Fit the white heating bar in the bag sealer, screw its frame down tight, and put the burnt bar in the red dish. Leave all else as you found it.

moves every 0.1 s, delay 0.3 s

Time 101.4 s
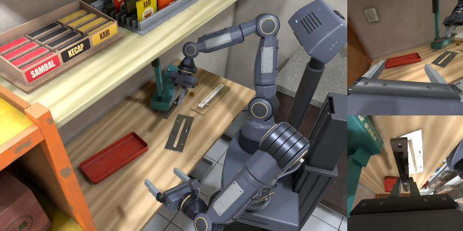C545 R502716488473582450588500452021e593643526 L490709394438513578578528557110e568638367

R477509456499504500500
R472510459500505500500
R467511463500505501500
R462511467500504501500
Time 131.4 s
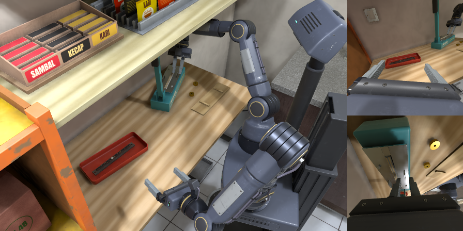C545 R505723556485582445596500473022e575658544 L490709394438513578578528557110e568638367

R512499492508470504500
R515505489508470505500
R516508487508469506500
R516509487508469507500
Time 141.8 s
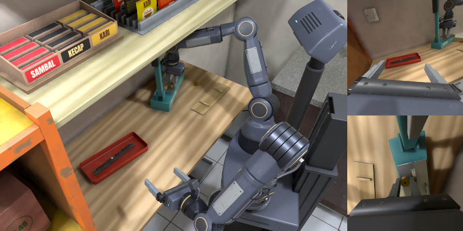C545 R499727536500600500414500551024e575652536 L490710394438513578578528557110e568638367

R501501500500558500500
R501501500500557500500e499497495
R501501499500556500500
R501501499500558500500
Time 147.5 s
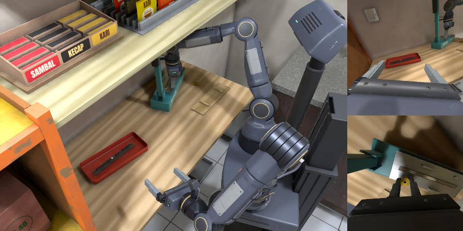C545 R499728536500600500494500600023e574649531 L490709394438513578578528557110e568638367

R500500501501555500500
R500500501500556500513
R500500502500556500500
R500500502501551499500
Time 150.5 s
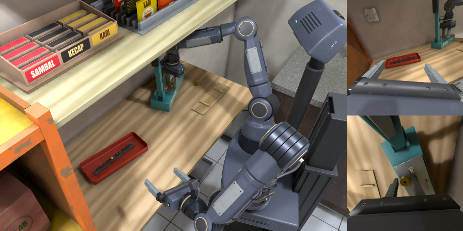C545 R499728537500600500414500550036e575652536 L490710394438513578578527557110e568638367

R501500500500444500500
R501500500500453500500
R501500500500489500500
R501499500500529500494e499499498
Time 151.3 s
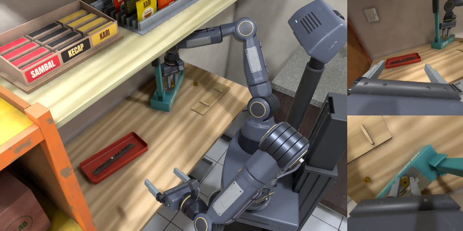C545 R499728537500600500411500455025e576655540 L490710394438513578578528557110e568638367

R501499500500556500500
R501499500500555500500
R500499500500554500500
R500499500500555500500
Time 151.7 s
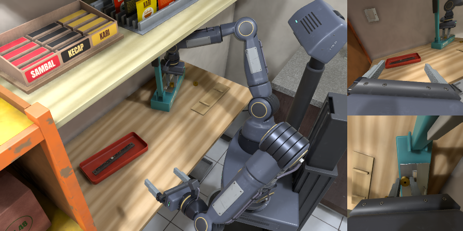C545 R499728537500600500406500533024e575652536 L490709394438513578578528557110e568638367

R500499500500555500500
R500499500500556500500
R500499501500555500500e498498496
R500499501500555500500
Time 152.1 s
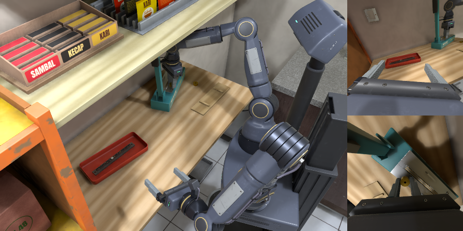C545 R499728537500600500456500590024e575650533 L490709394438513578578528557110e568638367

R500499501500556500500
R500499501500555500500
R500499501500554500500
R500499501500555500511
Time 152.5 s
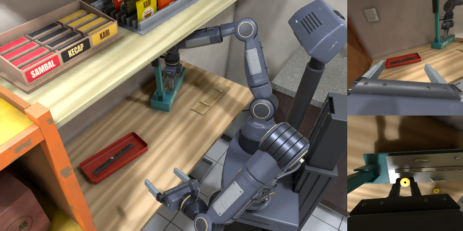C545 R499728536500600500533500594024e574649530 L490709394438513578578528557110e568638367

R500499501500556500500
R500499501500552500500
R501499501500533500500
R501500500500513500500
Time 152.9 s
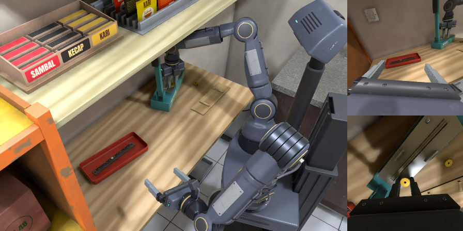C545 R499728536500600500590500543024e573647527 L490710394438513578578527557110e568638367

hold
R501499500
hold
hold
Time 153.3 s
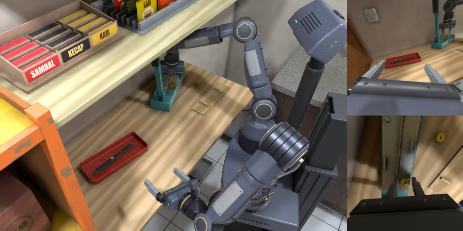C545 R499728537500600500600500495035e573646525 L490710394438513578578527557110e568638367

hold
R501500500500478500500
R501500500500456500500
R501500500500445500500
R501499500500446500500
R501499500500445500500e502505511
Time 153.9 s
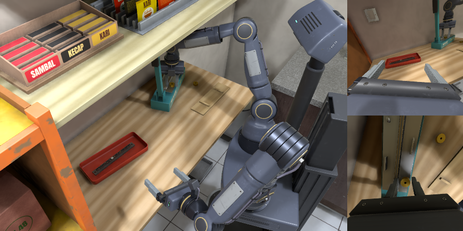C545 R499728537500600500600500505035e573646525 L490710394438513578578527557110e568638367

R501499500500444500500
R501500500500446500500
R501499499500445500500
R501499499500444500500
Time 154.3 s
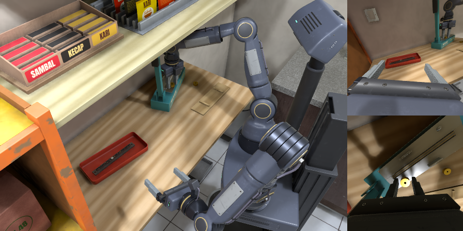C545 R499728537500600500567500574035e574648528 L490710394438513578578527557110e568638367

R501499500500446500500
R501500500500446500500
R501500500500445500500
R501500500500444500500
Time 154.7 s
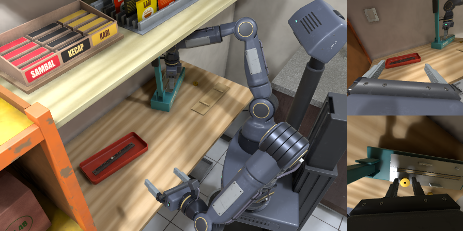C545 R499728537500600500494500600035e575649532 L490710394438513578578527557110e568638367

R501499500500444500500
R501499500500445500500
R501499500500446500500e502507510
R501499500500445500500
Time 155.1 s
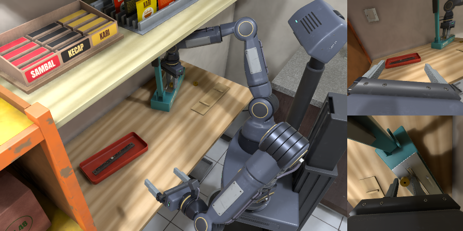C545 R499728537500600500425500567035e575651534 L490710394438513578578527557110e568638367

R501499500500445500485
R501500499500444500500
R501500499500452500500
R501499500500488501500
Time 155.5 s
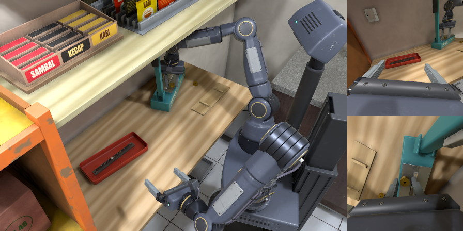C545 R499728537500600500400500495035e575654538 L490710394438513578578527557110e568638367

R501499500500529501500
R501499500500551500500
R501499500500555500500
R501499500500555500496
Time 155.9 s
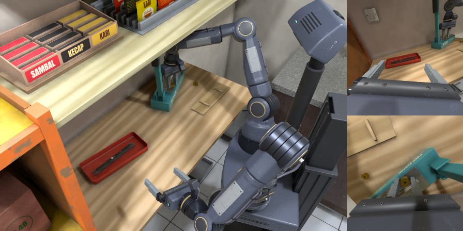C545 R499728537500600500418500442024e576655540 L490710394438513578578528557110e568638367

R501499500500556500500e499496495
R501499500500556500500
R500499500500554500500
R500499500500555500500
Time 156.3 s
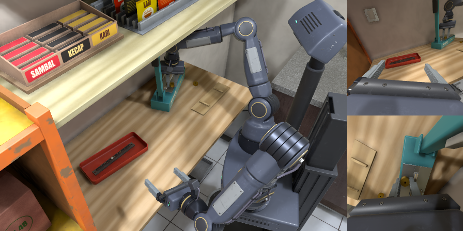C545 R499728537500600500401500513023e575653537 L490709394438513578578528557110e568638367

R500499500500555500500
R500499500500556500500
R500499500500555500500
R500499501500555500500
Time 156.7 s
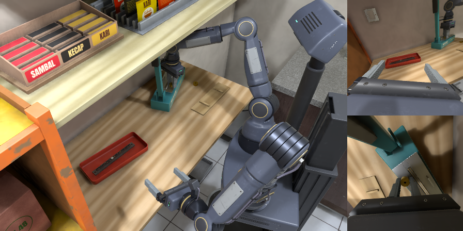C545 R499728537500600500439500579023e575651534 L490710394438513578578528557110e568638367

R500499501500554500500
R500499501501555500500
R500499501501554500500
R500499501501555500500
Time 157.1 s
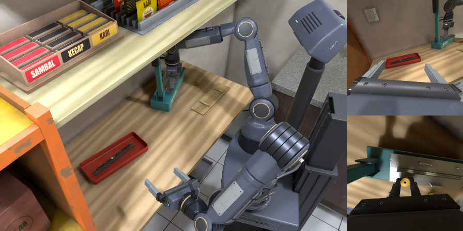C545 R499728536500600500514500599023e574649531 L490710394438513578578527557110e568638367

R500499501501555500513e498499496
R500499501500555500500
R500499501500551500500
R501499501501533500500
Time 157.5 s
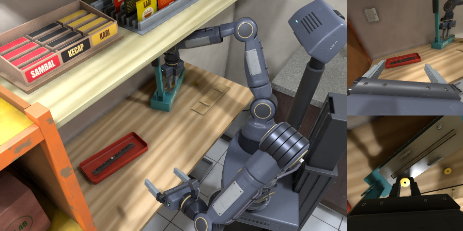C545 R499728536500600500581500559023e574647527 L490710394438513578578527557110e568638367

R501499501
R501500500500502500500
hold
hold
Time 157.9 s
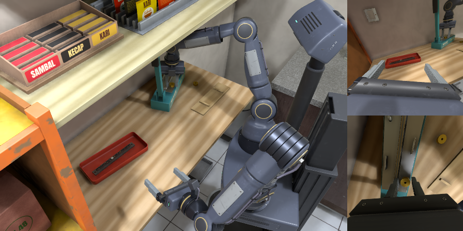C545 R499728537500600500600500496036e573647525 L490710394438513578578527557110e568638367

hold
R501499500500478500500
R501499500500456500500
R501499500500445500500
R501499500500445500500
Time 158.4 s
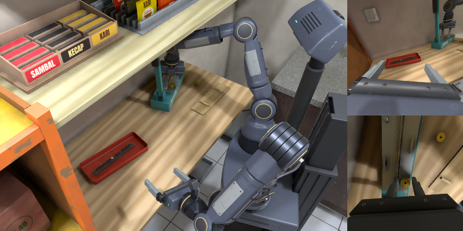C545 R499728537500600500600500494036e573647525 L490710394438513578578527557110e568638367

R501499500500445500500
R502500500500445500500
R501500499500445500500
R501499499500445500500
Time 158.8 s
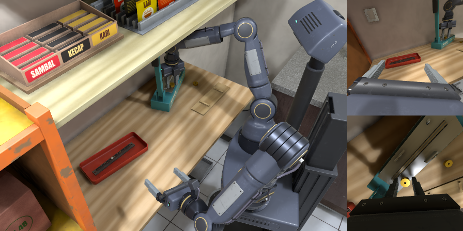C545 R499728537500600500580500560036e574648528 L490710394438513578578528557110e568638367

R501499500500445500500
R501499500500445500500
R501499500500446500500e501506510
R501499500500445500500
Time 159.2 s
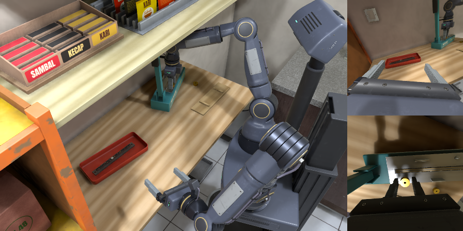C545 R499728537500600500515500599036e574649530 L490710394438513578578527557110e568638367

R501500501500444500500
R501500500500444500500
R501500500500445500500
R501499499500444500500
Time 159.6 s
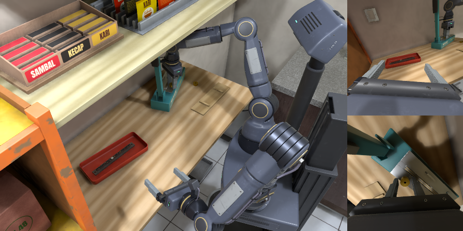C545 R499728537500600500441500580036e575651534 L490710394438513578578527557110e568638367

R501499500500445501500
R501499500500445501485
R501500500500445500500
R501500500500451500500e500508510
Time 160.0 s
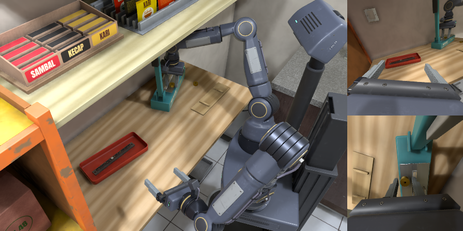C545 R499728537501600500401501514036e575653537 L490710394438513578578528557110e568638367

R501500500500489500500
R501499500500529500493
R501499500500550500500
R501499500500554500500
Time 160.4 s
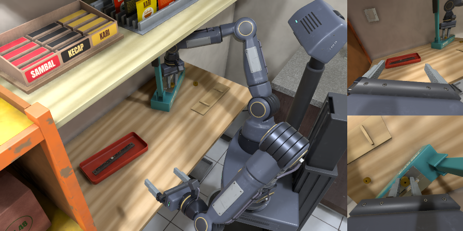C545 R499728537500600500418500442025e576655540 L490710394438513578578527557110e568638367

R501499500500556500500
R501499500500555500500
R501499500500555500500
R501499500500554500500
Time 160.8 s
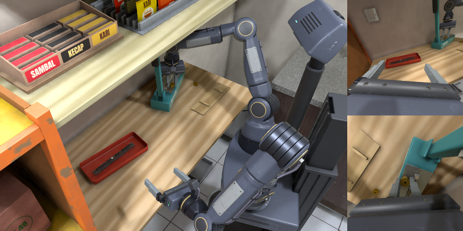C545 R499728537500600500400500494025e576653538 L490710394438513578578528557110e568638367

R501499500500554500500
R501499500500555500500e498497495
R500499500500555500500
R500499500500555500500
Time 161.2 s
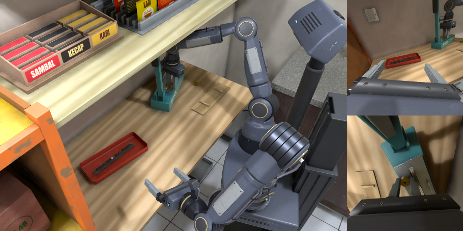C545 R499728537500600500425500567025e575651534 L490710394438513578578528557110e568638367

R500499500500555500500
R500499500500555500500
R500499501500556500500
R500499501500555500500
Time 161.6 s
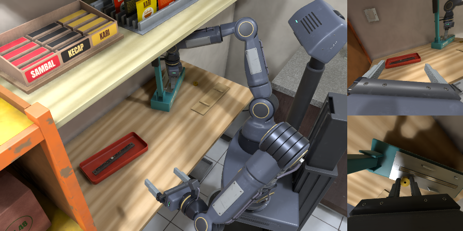C545 R499728537500600500495500600025e575649532 L490709394438513578578528557110e568638367

R501499501500554500500
R501499501500555500511
R501499501500556500500
R501499501500552500500
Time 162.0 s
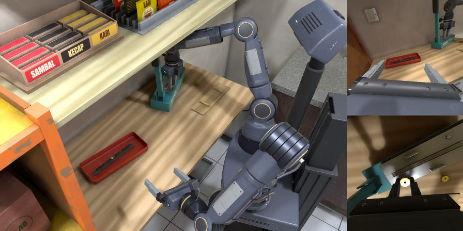C545 R499728536500600500567500574025e574648528 L490710394438513578578527557110e568638367

R501499501500532500500
R501499501500513500500
hold
hold
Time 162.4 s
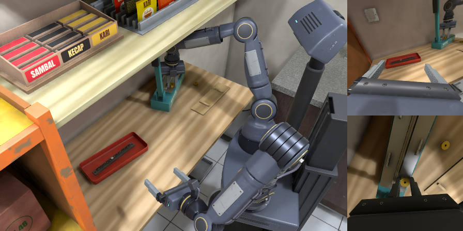C545 R499728536500600500600500506025e573646525 L490710394438513578578527557110e568638367

hold
hold
hold
hold
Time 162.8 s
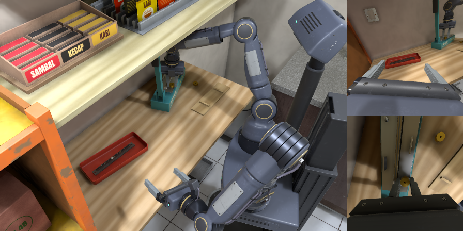C545 R499728536500600500600500494031e573646524 L490710394438513578578527557110e568638367

R501500500500478500500e501503507
R501500500500456500500
R501500500500446500500
R501499499500445500500
R501499499500444500500
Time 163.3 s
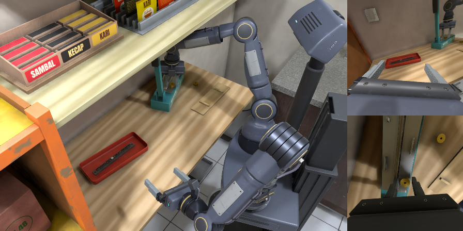C545 R499728537500600500600500505036e573647525 L490710394438513578578527557110e568638367

R501499500500445500500
R501499500500445500500
R501499500500446500500
R501500500500446500500
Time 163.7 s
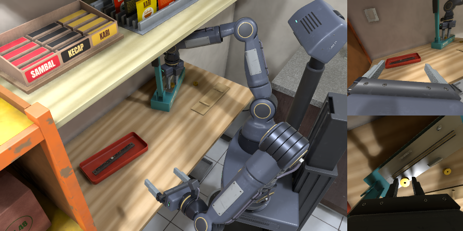C545 R499728537500600500567500574036e574648528 L490710394438513578578527557110e568638367

R501500500500445500500
R501499500500445500500
R501499500500445500500e501506510
R501499500500445500500
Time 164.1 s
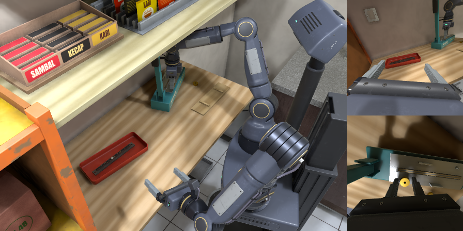C545 R499728537500600500495500600036e575649531 L490710394438513578578527557110e568638367

R501500500500444500500
R501500500500445500500
R501499500500446500500
R501499500500445500500
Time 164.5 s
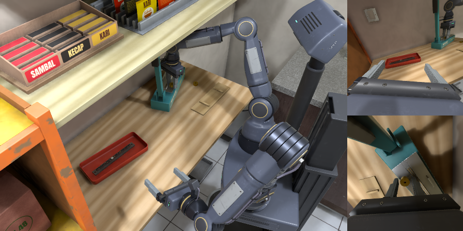C545 R499728537500600500425500567036e575651535 L490710394438513578578528557110e568638367

R501499500500446501485
R501500499500444500500
R501500500500451500500e501508510
R501500500500488500500
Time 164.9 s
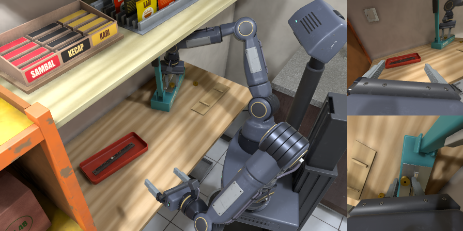C545 R499728537501600500400500495036e575653538 L490710394438513578578528557110e568638367

R501500501500529500500
R501500501500551500500
R501500501500555500495
R501500501500557500500
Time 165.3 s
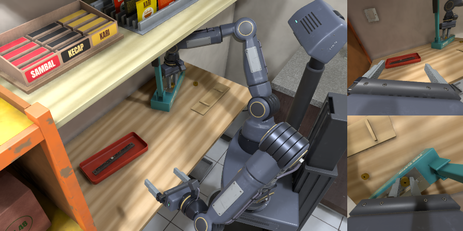C545 R499728537500600500419500442024e576656541 L490710394438513578578527557110e568638367

R501500501500556500500
R501500501501556500500
R501500501501555500500
R501500501500556500500
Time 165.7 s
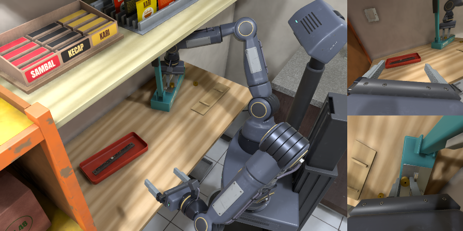C545 R499728537500600500401500513024e575653537 L490710394438513578578527557110e568638367

R501500501500554500500
R501500501501555500500e499497495
R501500501500556500500
R501500501500555500500
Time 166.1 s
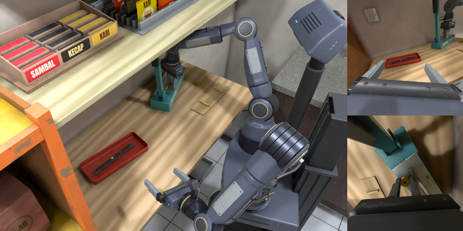C545 R499728537500600500440500580024e575651533 L490710394438513578578527557110e568638367

R501500501500556500500
R501500501500555500500
R501500501500555500500
R501500501500554500500
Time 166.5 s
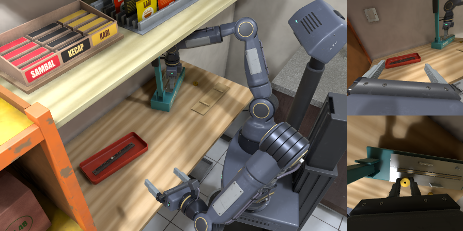C545 R499728537500600500515500599024e574649531 L490710394438513578578527557110e568638367

R501500501500554500512
R501500501500555500500
R501500501500553500500
R501499500500533500500
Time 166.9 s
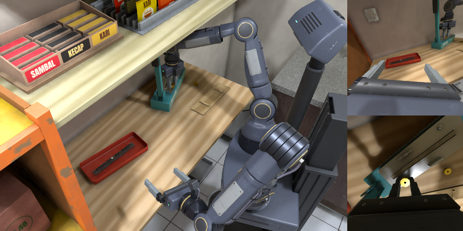C545 R499728537500600500580500560024e574648528 L490710394438513578578527557110e568638367

R501499499500513500500
R501499499500502500500
hold
hold
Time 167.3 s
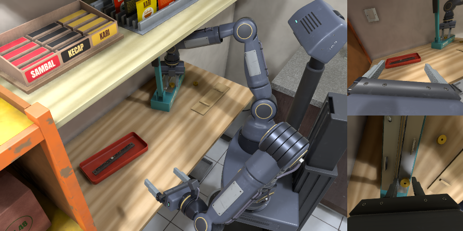C545 R499728537500600500600500497036e573646525 L490710394438513578578527557110e568638367

hold
R501499500500478500500
R501499500500456500500
R501499500500445500500
R501500500500444500500e502505511
